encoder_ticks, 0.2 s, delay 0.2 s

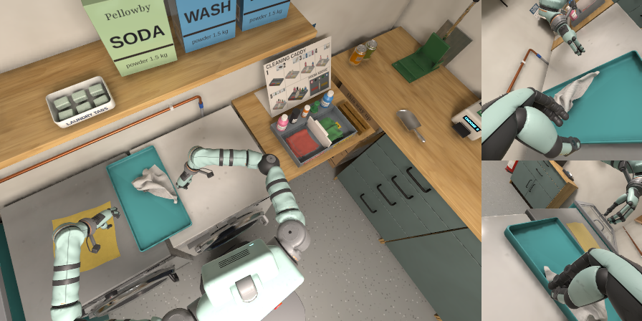R joints 78 43 -59 84 126 -75 -22, 527 -35 91, 0 5 -100, -3 100 5, 0, tips 10 35 104, 20 41 105, 3 43 105. L joints 71 76 -48 91 134 -81 -10, 543 272 181, 0 0 -100, -46 89 0, 28, tips 13 -19 105, 18 -60 105, 3 -60 105. Torso joints 225. Base. Camera 129 14 1234, 29 -27 -92, -60 -80 4
2930,2540,1374,3003,3478,1193,1797,0,10,35,104,20,41,105,3,43,105,2857,2912,1504,3081,3574,1124,1932,28,13,-19,105,18,-60,105,3,-60,105,225,0,0,2048

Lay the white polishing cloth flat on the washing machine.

2951,2556,1312,3065,3334,1331,1981,39,11,13,104,21,65,106,3,64,105,2856,2911,1503,3081,3573,1125,1931,28,13,-19,105,18,-60,105,3,-60,105,226,0,0,2048
